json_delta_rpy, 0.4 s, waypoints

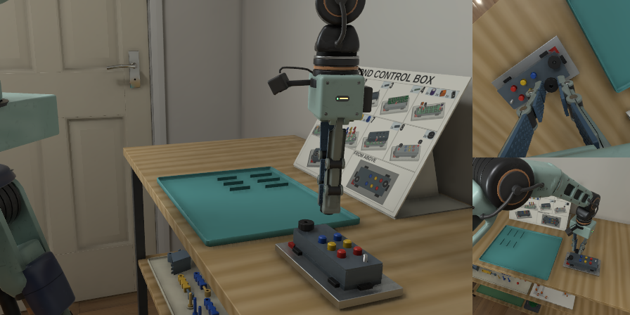R 641 63 106, 0 0 -100, -32 95 0, 23. Base. Camera 708 -655 338, -28 93 -24, 96 29 0

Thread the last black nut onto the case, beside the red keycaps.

{"arm": {"position": {"x": 46.8, "y": -64.4, "z": -2.0}, "rotation": {"roll": -0.3, "pitch": -0.3, "yaw": 17.4}, "grip": 0.00}, "base": {"forward": -0.2, "left": 0.1, "turn_left": 0.0}}
